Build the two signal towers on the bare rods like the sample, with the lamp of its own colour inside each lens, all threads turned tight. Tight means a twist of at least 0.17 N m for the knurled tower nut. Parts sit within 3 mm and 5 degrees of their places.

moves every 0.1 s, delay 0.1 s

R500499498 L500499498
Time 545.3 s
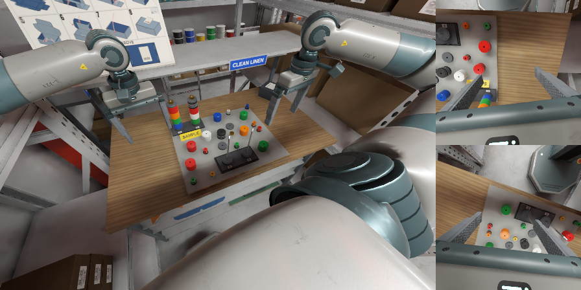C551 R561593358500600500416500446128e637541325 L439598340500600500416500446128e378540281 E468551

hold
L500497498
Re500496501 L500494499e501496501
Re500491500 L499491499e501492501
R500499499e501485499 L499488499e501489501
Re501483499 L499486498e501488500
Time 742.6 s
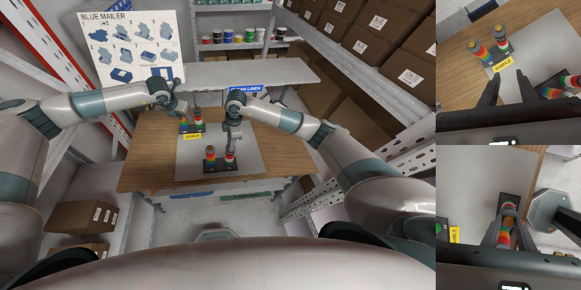C554 R516649355500600500517500401034e595598329 L458634387513591540595500470040e378567314 E495554

R501499499500455500500e504484507
R500499499500438500500
R500499498500431500500
R500499498500428500500
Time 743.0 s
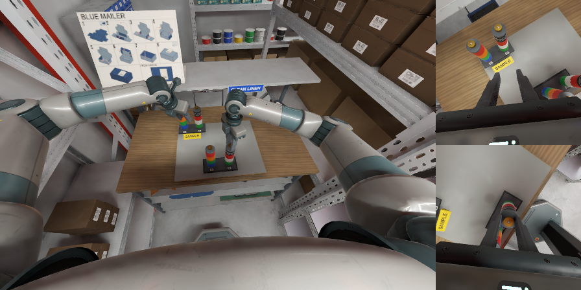C554 R516649355500600500554500416034e597594330 L458634387513591540595500470040e378567314 E495554

R500499499500428500500
R501499499500427500500
R501499499500428501500
R501499499500427501500
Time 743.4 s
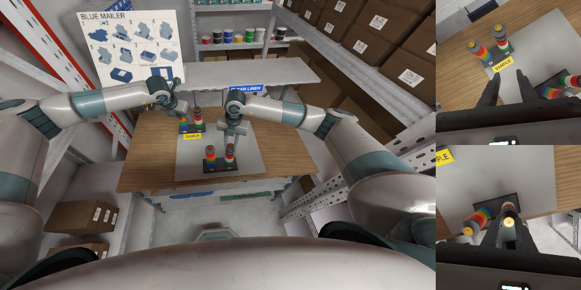C554 R516649355501600500598499482034e598588332 L458634387513591540595500470040e378567314 E495554

R500499499500428500500
R500499499500427500500
R500499499500428500500
R500499499500427500500
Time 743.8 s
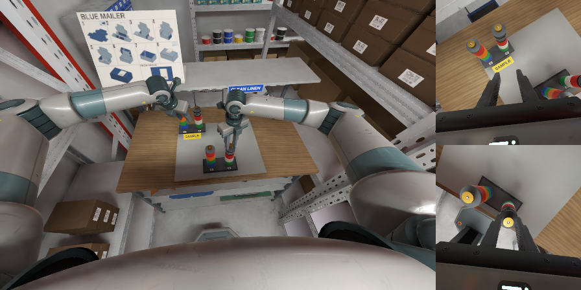C554 R516649355500600500580500560034e598583334 L458634387513591540595500470040e378567314 E495554

R500499498500428500500e500483505
R500499498500427500500
R500498499500428500500
R501499499499427500500
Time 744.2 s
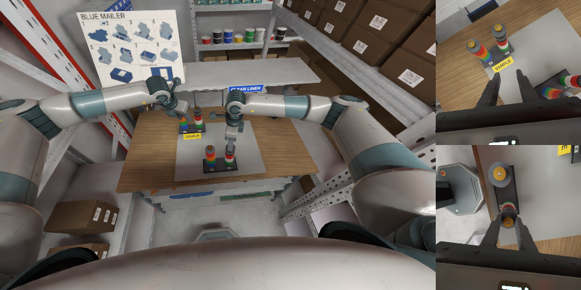C554 R516650355500600501510499600034e599578336 L458634387513591540595500470040e378567313 E495554

R501499499499428500500
R500499499500427500500
R500499499500428500500
R500499498500427500500
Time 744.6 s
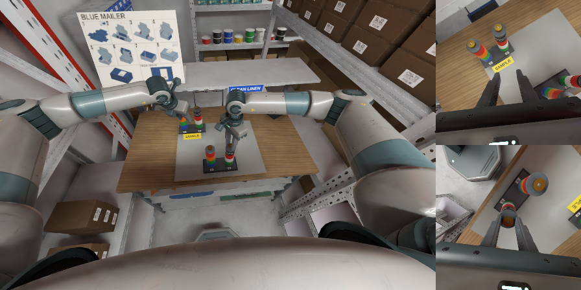C554 R516650355500600500426500567034e599572337 L458634387513591540595500470040e378567313 E495554

R500499499500430500500
R500499499500442500500
R501499499500457500500
R500499499500475500500
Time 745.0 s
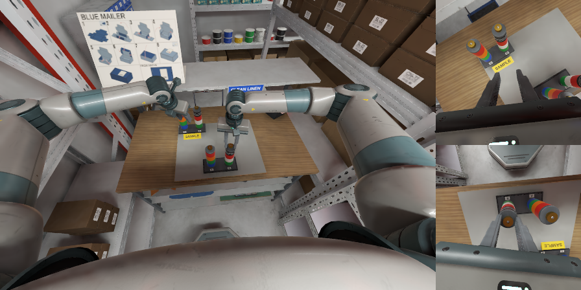C554 R516650355500600500400500505034e599570338 L458634387513591540595500470040e378567314 E495554

R501499499500488500500
hold
hold
hold
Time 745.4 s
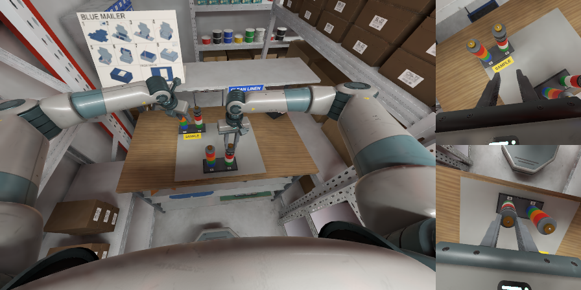C554 R516650355500600500401500483034e599569338 L458634387513591540595500470040e378567313 E495554

R500499499500500500481
hold
hold
hold
R500499498500503500500
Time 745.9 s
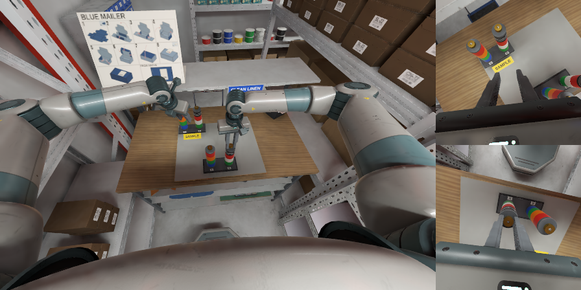C554 R516650355500600500401500483024e599569338 L458634387513591540595500470040e378567314 E495554

R500499498500522500500
R500499498500543500500e498504500
R500499498500559500500
R500498498500565500500
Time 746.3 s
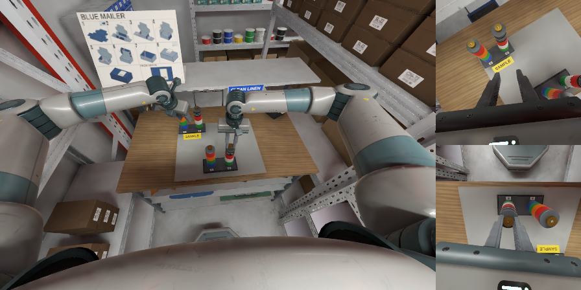C554 R516650355500600500401500512024e599570337 L458634387513591540595500470040e378567313 E495554

R500498499500567500500
R500498499500568500500
R500498499500569500500
R499498499500569500500
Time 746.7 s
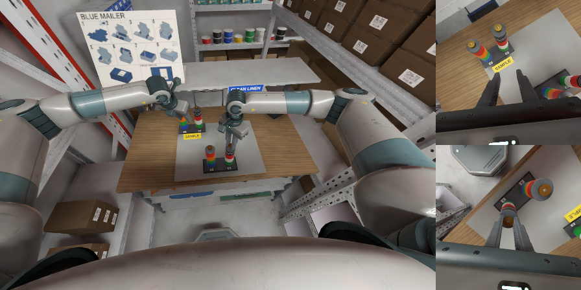C554 R516650354500600500436500577024e599573337 L458634386513591540595500470040e378567313 E495554

R499498499500569500500
R499498499500569500500
R499498499500569500500
R499498499500569500500
